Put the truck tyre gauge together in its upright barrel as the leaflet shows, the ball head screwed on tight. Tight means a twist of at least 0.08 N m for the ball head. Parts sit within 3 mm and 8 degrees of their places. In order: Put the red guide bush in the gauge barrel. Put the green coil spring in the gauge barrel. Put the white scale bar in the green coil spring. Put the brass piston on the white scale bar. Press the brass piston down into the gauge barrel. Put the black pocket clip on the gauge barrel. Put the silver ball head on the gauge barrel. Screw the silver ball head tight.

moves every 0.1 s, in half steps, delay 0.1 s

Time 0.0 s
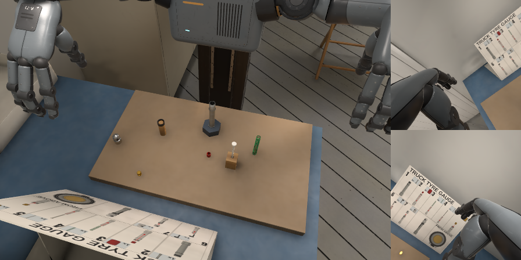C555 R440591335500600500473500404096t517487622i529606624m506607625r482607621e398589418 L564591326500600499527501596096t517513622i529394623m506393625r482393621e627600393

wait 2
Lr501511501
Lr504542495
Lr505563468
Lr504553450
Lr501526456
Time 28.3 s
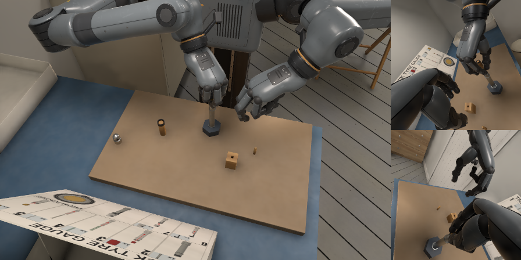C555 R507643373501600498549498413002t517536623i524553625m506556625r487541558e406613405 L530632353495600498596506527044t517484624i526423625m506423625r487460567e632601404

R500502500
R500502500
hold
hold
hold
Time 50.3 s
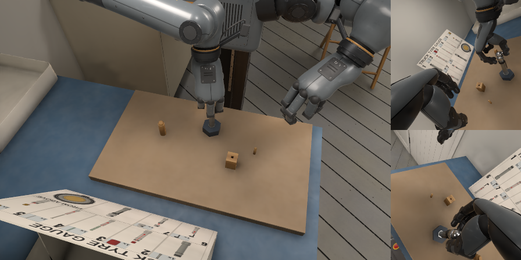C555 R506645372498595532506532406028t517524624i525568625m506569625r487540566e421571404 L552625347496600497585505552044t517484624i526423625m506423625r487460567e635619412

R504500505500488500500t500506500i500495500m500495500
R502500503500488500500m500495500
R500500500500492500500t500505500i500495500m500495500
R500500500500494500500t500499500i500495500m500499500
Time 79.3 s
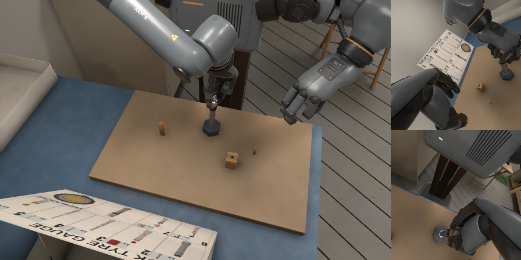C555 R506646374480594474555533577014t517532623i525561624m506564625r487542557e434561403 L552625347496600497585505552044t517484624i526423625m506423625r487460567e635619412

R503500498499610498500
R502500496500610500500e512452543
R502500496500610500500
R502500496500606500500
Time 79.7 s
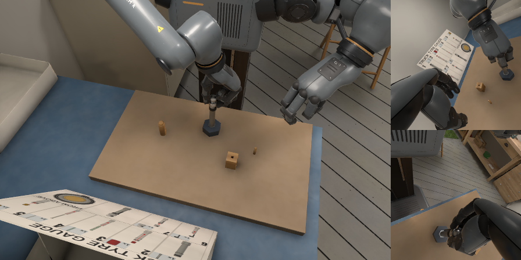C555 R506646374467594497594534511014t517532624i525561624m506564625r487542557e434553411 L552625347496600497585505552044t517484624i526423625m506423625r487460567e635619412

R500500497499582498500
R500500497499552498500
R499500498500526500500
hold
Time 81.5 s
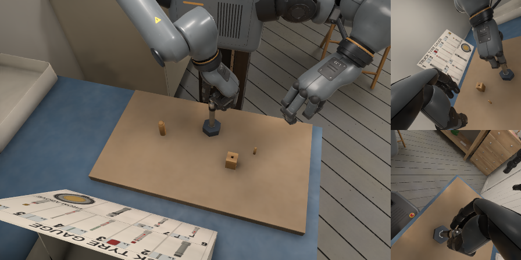C555 R507646374468594506593533484019t516529624i525563625m506566625r486543557e436549415 L552625347496600497585505552044t517484624i526423625m506423625r487460567e635619412

R500500503500438500500m500504500r500499505
R500500503500462500500t501497500i500504500m500501500r500499505
Rr500499505
R500500500500498500500t501501500r500499505
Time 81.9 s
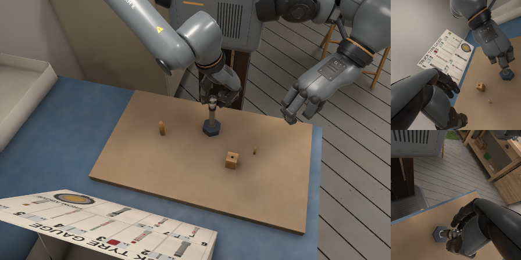C555 R506646374468594492591533523028t516524624i525568625m506570625r487542561e433555410 L552625347496600497585505552044t517484624i526423625m506423625r487460567e635619412

R500500500r500499504
hold
Rt500504500i500497500m500497500r500500501
R498500501500494500500t500506500i500495500m500494500r500500501
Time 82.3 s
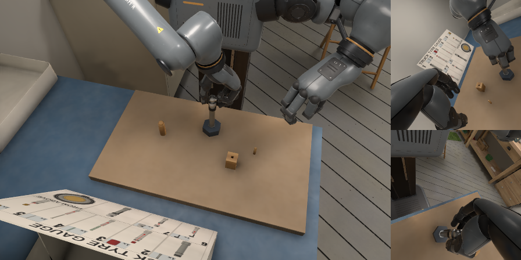C555 R506646374468594492591533524027t517525624i525568625m506569625r487540566e433555409 L552625347496600497585505552044t517484624i526423625m506423625r487460567e635619412

R497500500500488500500t500506500i500495500
R497500500502488499500t500506500i499495500m500494500
R500500500502492499500t500501500i499495500m500499500
R500500500500494500500i499494500m500500499
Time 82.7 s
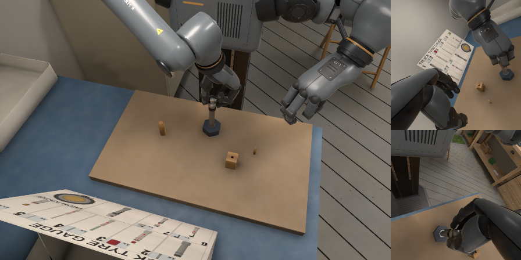C555 R506646374469595491590533530018t517530624i525563625m506565625r487540567e432556409 L552625347496600497585505552044t517484624i526423625m506423625r487460567e635619412

R498500501498494501500t500509498i500497499m500495498
R498500501500498500500t501521493i499493497m500489496r500500497
R500500500500506500500t502527490i499490496m500487495
R502500499500524500500i499490496m500487495r500500497
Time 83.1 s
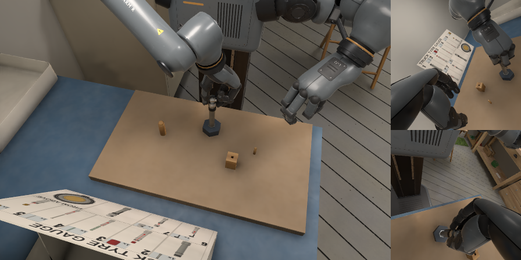C555 R506646374469595489588533533015t517531624i525561625m506564625r487540566e432557408 L552625347496600497585505552044t517484624i526423625m506423625r487460567e635619412

R502500499500540500500r500500497
R500500497500550500500t503525490i499490496m500485494r500500497
R499500496500556500500r500500497
R499500496500558500500t505528489i499490497m500483493r500500497e523464528
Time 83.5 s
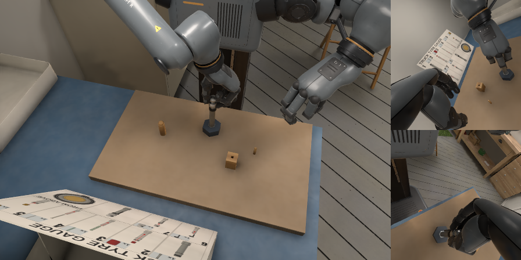C555 R506646374468595498594532509013t515532624i525559624m506564625r487541562e433554411 L552625347496600497585505552044t517484624i526423625m506423625r487460567e635619412

R499500496498556501500t506531487i499489496m500482492
R499500496500552503500t508533486i499488496m500481492r500501497
R499502496501546502500i499489496
R499502496500538500500t510533485i499490496
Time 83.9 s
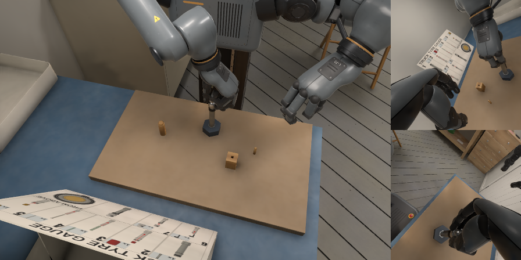C555 R506646374469594511590533470013t513532624i524557624m506565625r487541559e438546417 L552625347496600497585505552044t517484624i526423625m506423625r487460567e635619412

R496500495498530501500m500481491r500501499
R496500498498518501500
Rt503529487i500495498m500478490r500501499
R495502496t499523489i499492497m500483493
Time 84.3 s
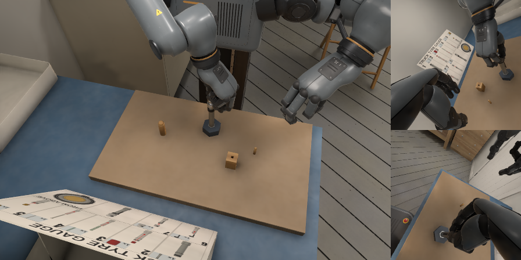C555 R507646374473595517581532451000t522541621i524553622m506563624r487542557e442543420 L552625347496600497585505552044t517484624i526423625m506423625r487460567e635619412

hold
R492502496501498502500t498521489m500485493
Ri499488495
hold
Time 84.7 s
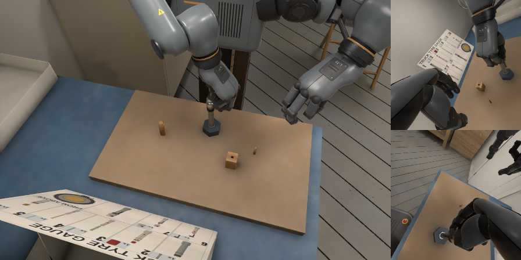C555 R507646374472594518581533451000t523545620i524556623m506559624r486543556e442543420 L552625347496600497585505552044t517484624i526423625m506423625r487460567e635619412

Rt499521489m500485493
Rt499520490m500486494
R488502497500496500500t497510495i500495498m500493497r500499503
Rt495491502i501507501m500504500r500498506
R488502497501494502500t494479503i501514502m500511501r500499507
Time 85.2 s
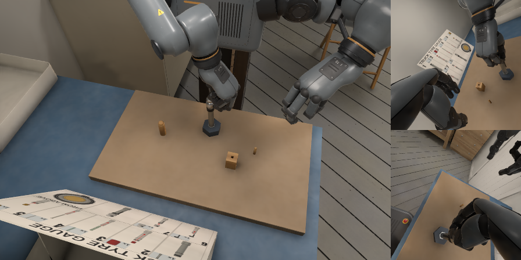C555 R507646374472595517581533451000t523545620i524556623m506559624r487542558e442543420 L552625347496600497585505552044t517484624i526423625m506423625r487460567e635619412

R489502495501494502500t493476503i501513501m500511500r500499506
R490502497500494500500t492471504m500509501r500499505
R492500496500494500500t491475502m500503500
R497500500500492500500t497493500
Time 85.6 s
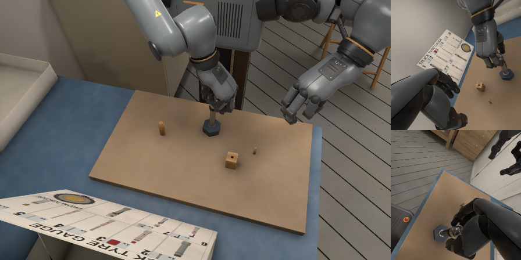C555 R506646374472594517582533454032t517522624i526570624m506571625r487540566e441543420 L552625347496600497585505552044t517484624i526423625m506423625r487460567e635619412

R501500502500492500500t501503500m500499500
R504500502500492500500t502507500 L504500502
R503500500500492500500
Rt501503500
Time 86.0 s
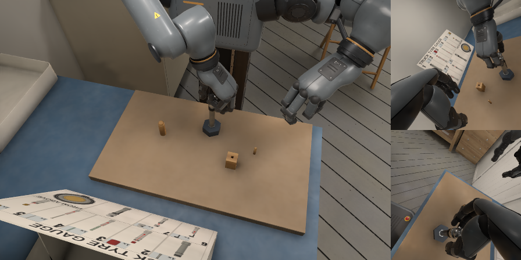C555 R506646373471594515585533459033t516521624i526570624m506570625r487540567e440544419 L552625347496600497585505552044t517484624i526423625m506423625r487460567e635619412

hold
hold
R498498501 L498498501
hold
R498500501 L499500498
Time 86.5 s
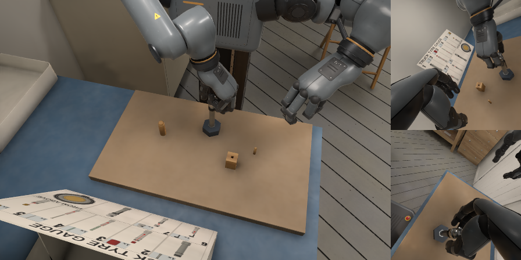C555 R506646373470594515586533460031t517523624i526570624m506570625r487540567e439545419 L552625347496600497585505552044t517484624i526423625m506423625r487460567e635619412

Rt500502500i500498500m500498500
R502502499500496500500t500505499m500498499 L500500500
R504502499500488500500t500501500m500499500
R503500500500472500500t500505499i500498500m500497499
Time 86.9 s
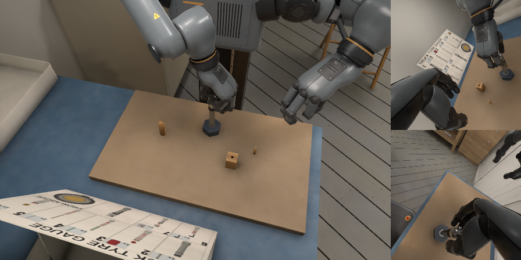C555 R506646373470594514586533461028t517525623i526569624m506569624r487540567e439545418 L552625347496600497585505552044t517484624i526423625m506423625r487460567e635619412

R501500502500462500500t500499500i500500501m500500501
R500500503500458500500
R500500503500456500500i500501500
R500500503500456500500
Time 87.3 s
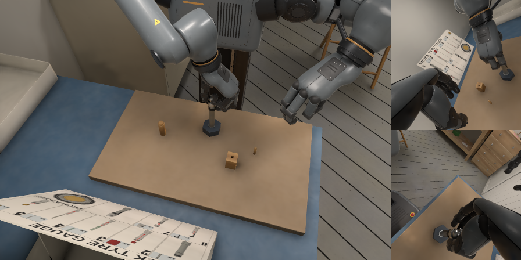C555 R506646373468594506593533484026t517526623i525569625m506568625r487540567e436549414 L552625347496600497585505552044t517484624i526423625m506423625r487460567e635619412

R500500503500462500500
R498500501501478502500
R500500500501492502500
hold
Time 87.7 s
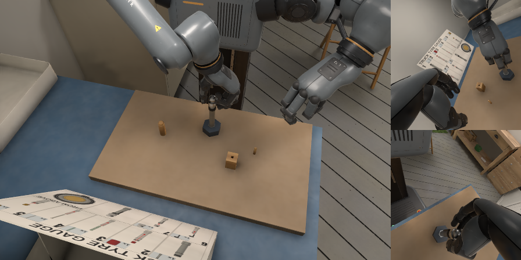C555 R506646373467594498594533509027t517525623i526569625m506568625r487540567e434553411 L552625347496600497585505552044t517484624i526423625m506423625r487460567e635619412

hold
R498498501499496498500t500502501i500497500m500496500
R498498501499490498500t500504501i500495500m500494500
R498500501500488500500t500504500
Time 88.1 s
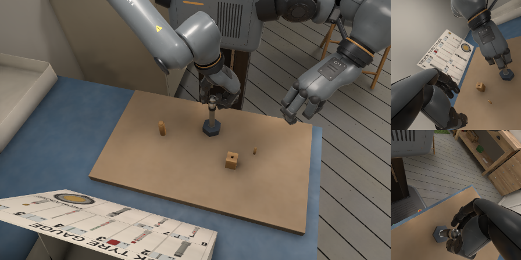C555 R506646374467594497594533511027t517525623i525568625m506568625r487540567e434553411 L552625347496600497585505552044t517484624i526423625m506423625r487460567e635619412

R498500501500490500500t500506500i500495500m500494500
R498500501500492500500t500501500i500495500m500499500
Ri500495500m500499499
R500500500t500508498i500497499m500495498
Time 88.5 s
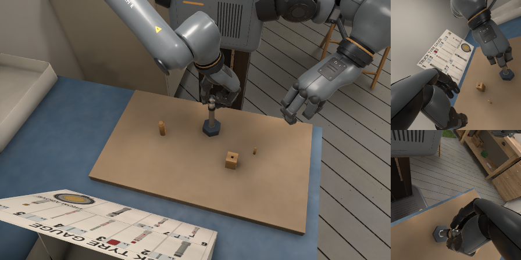C555 R506646374468595494593533518019t517528624i525563625m506563626r487540567e433554410 L552625347496600497585505552044t517484624i526423625m506423625r487460567e635619412

R500500500500506500500t502520494i499493497m500490496r500500498
R502500499500520500500t503526491i499491496m500488495r500500497
R500500497500532500500i499490496m500488495
R499500498501540502500r500500497
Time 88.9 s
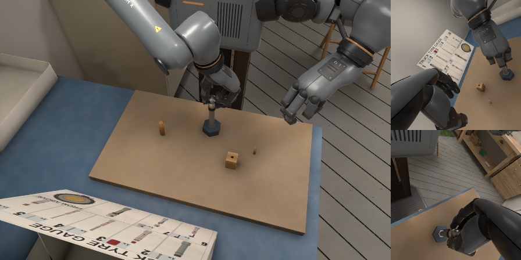C555 R506646374468595496594533513015t517530624i525562624m506562625r487540565e433553411 L552625347496600497585505552044t517484624i526423625m506423625r487460567e635619412

R499500498500546500500t503525491i499489496m500487494r500500497
R499500498500548500500t504527490i499487496m500485494
R499500498500548500500t506530487i499486495m500484493r500500497
R499500498500542500500t507527489i499488496m500485494
